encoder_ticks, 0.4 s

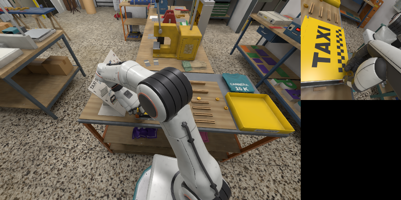R joints -53 32 86 -53 121 127, 407 340 97, 5 -4 -100, -38 -92 1, 16, tips 24 47 176, 34 79 177, 9 90 178, -14 61 80, -31 60 72. Torso joints 507. Base. Head 11 51. Camera 17 173 708, 62 12 -78, 20 -98 0
1448,2414,3029,1443,3422,3498,16,24,47,176,34,79,177,9,90,178,-14,61,80,-31,60,72,507,0,0,2048,2178,2626

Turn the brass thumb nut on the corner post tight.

1447,2414,3031,1450,3420,3501,34,21,40,176,33,94,177,9,94,178,-14,58,88,-30,57,79,507,0,0,2048,2178,2626
